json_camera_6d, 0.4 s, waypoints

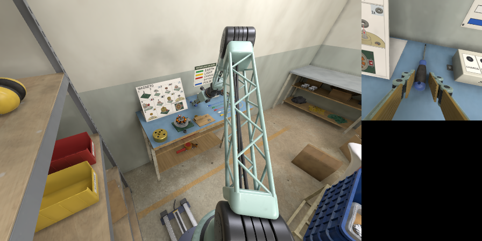R 148 -177 1323, -36 21 91, 84 -35 42, 43. Base. Camera 744, 0 -77 -64
{"arm": {"position": [0.148, -0.177, 1.323], "rotation": [-0.403, -0.914, 0.050, 0.840, -0.347, 0.417], "gripper": 0.043}, "base": [0.000, 0.000, 0.000]}

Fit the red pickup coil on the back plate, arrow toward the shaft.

{"arm": {"position": [0.134, -0.183, 1.268], "rotation": [-0.552, -0.834, 0.013, 0.720, -0.469, 0.511], "gripper": 0.043}, "base": [0.000, 0.000, 0.000]}
